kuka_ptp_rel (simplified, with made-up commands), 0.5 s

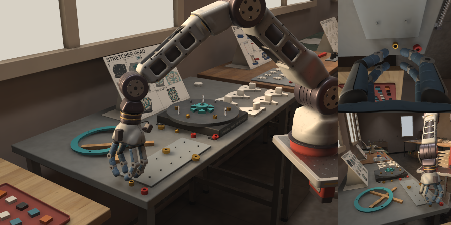R joints -12 42 85 8 44 -128, 952 159 50, 13 12 -98, -70 71 -1, 24, tips 18 -20 147, 18 20 147, -18 20 147, -18 -20 146. Torso joints 373. Base. Camera 954 1147 584, -12 -93 -34, -99 14 -2

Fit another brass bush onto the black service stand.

PTP_REL {A1 0.07, A2 2.07, A3 0.86, A4 1.13, A5 -2.61, A6 -1.14}
GRIP(24.5)
